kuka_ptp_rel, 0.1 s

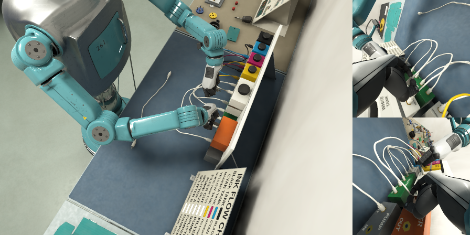R joints 53 14 -39 73 58 -64 -70, 607 -59 146, 50 0 -86, -1 100 0, 0, tips 19 38 105, 19 54 107, 6 45 63. L joints 52 14 -39 86 48 -82 -59, 556 77 158, 42 19 -89, 1 98 21, 2, tips 18 -35 106, 20 -57 107, 6 -46 62. Torso joints 392. Base. Camera 605 -533 1088, -14 41 -90, 90 42 6

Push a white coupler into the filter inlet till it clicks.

R: PTP_REL {A1 0.39, A2 -0.28, A3 0.09, A4 -1.22, A5 0.35, A6 0.23, A7 -0.81}
L: PTP_REL {A1 0.07, A2 -0.08, A3 -0.02, A4 -0.22, A5 0.00, A6 0.05, A7 -0.08}
L: GRIP(0.1)
